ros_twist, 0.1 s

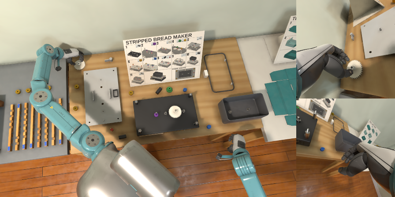R 499 -241 143, 0 0 -100, 98 22 0, 26, tips 15 26 125, 24 67 126, 6 67 125. L 382 713 51, 0 0 -100, -97 23 0, 29, tips 15 -25 124, 24 -69 125, 6 -69 125. Base. Camera 163 -5 1195, 25 20 -95, 62 -78 0

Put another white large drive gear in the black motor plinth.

right_twist: {linear: {x: 0.000, y: 0.000, z: 0.000}, angular: {x: 0.00, y: 0.00, z: 0.00}}
right_gripper: {position: 0.026}
right_thumb: {thumb_x: 0.000, thumb_y: 0.000, thumb_z: 0.000}
right_index: {index_x: 0.000, index_y: 0.000, index_z: 0.000}
right_middle: {middle_x: 0.000, middle_y: 0.000, middle_z: 0.000}
left_twist: {linear: {x: 0.002, y: 0.000, z: -0.077}, angular: {x: 0.00, y: 0.00, z: 0.00}}
left_gripper: {position: 0.030}
left_thumb: {thumb_x: 0.000, thumb_y: 0.000, thumb_z: 0.000}
left_index: {index_x: 0.000, index_y: 0.000, index_z: 0.000}
left_middle: {middle_x: 0.000, middle_y: 0.000, middle_z: 0.000}
cmd_vel: {linear: {x: 0.000, y: 0.000}, angular: {z: 0.00}}
